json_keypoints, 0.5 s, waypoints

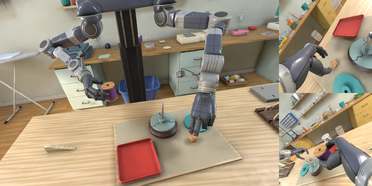R 443 -177 210, 37 86 -34, 92 -40 0, 46, tips 17 16 124, 22 77 125, 6 77 125, -10 43 56, -22 41 51. L 638 126 99, 0 0 -100, -79 61 0, 44, tips 15 -17 125, 24 -77 125, 7 -76 125, -10 -41 65, -22 -40 59. Base. Camera 979 -119 542, -82 11 -57, 20 97 -11
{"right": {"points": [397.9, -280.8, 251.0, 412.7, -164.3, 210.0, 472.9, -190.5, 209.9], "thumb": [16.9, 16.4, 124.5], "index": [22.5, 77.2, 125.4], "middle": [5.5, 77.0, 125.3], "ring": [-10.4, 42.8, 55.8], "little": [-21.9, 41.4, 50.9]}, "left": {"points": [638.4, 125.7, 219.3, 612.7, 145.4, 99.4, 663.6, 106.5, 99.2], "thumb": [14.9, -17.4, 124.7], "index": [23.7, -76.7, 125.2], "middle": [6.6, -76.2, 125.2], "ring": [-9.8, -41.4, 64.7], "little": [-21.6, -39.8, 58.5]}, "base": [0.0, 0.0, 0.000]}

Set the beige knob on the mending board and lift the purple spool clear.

{"right": {"points": [397.7, -279.9, 251.7, 419.4, -166.4, 210.5, 466.0, -186.7, 210.5], "thumb": [19.8, 60.4, 108.5], "index": [21.4, 53.4, 119.6], "middle": [5.5, 55.9, 118.3], "ring": [-10.6, 43.1, 55.4], "little": [-21.5, 41.4, 50.9]}, "left": {"points": [638.1, 125.8, 219.2, 612.4, 145.5, 99.2, 663.3, 106.6, 99.1], "thumb": [14.9, -17.1, 124.7], "index": [24.1, -76.9, 125.6], "middle": [6.7, -76.3, 125.2], "ring": [-9.8, -40.0, 66.1], "little": [-21.4, -38.8, 59.7]}, "base": [-0.1, 0.0, 0.000]}
